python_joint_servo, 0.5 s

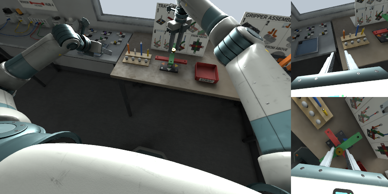R joints 87 -2 -71 38 -108 99 -7, 783 -8 134, 0 0 -100, 71 -71 0, 46. L joints 40 66 -33 126 -130 74 42, 637 384 149, 71 -7 -70, -10 -99 0, 42. Torso joints 649. Base. Camera 124 19 560, 53 12 -84, 23 -97 0
right.servo_j([1.514, -0.037, -1.232, 0.667, -1.878, 1.729, -0.117])
right.gripper.move(0.046)
left.servo_j([0.699, 1.144, -0.576, 2.198, -2.276, 1.296, 0.741])
left.gripper.move(0.042)
torso.move(0.649)
base.move(0.000, 0.000, 0.000)

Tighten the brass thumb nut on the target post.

right.servo_j([1.514, -0.038, -1.233, 0.663, -1.878, 1.729, -0.120])
right.gripper.move(0.025)
